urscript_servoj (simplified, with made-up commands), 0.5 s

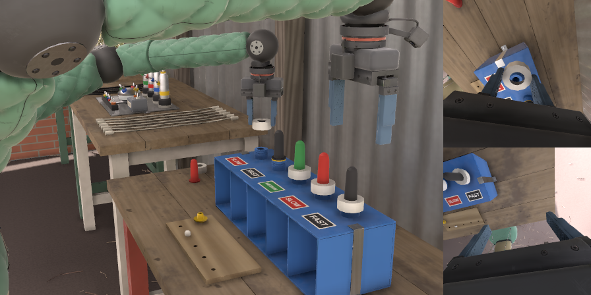R joints -23 133 32 95 129 -88 25, 721 -439 399, 0 0 -100, 0 -100 0, 110. L joints 107 38 -95 85 102 -97 100, 872 209 243, 0 1 -100, 80 -60 0, 52. Torso joints 473. Base. Camera 236 -1101 611, 35 89 -29, 93 -37 -2
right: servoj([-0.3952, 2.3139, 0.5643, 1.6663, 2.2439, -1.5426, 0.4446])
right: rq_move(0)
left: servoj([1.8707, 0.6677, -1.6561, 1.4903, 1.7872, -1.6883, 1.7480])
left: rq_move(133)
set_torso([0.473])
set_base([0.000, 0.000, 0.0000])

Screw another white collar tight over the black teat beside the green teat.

left: servoj([1.9208, 0.5312, -1.6385, 1.4643, 1.8526, -1.7070, 2.1446])
left: rq_move(156)
